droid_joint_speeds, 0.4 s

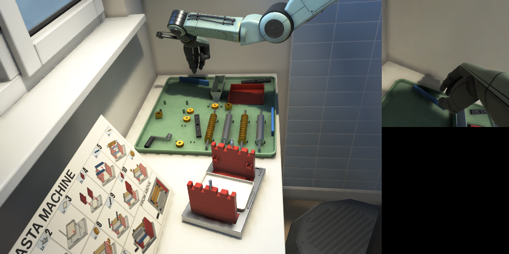R joints -30 43 50 -36 -94 89, 717 229 87, -1 1 -100, 48 -88 -1, 16, tips 19 39 149, 30 73 150, 8 74 150, -14 48 80. Torso joints 689. Base. Camera -371 912 720, 70 -40 -59, -56 -82 -11

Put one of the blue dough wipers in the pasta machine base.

[0.00, 0.01, -0.11, 0.00, 0.08, 0.06, 0.87, 0.000, 0.000, 0.000, 0.000, 0.000, 0.000, 0.000, 0.000, 0.000, 0.000, 0.000, 0.000, 0.000, 0.000, 0.000, 0.000]
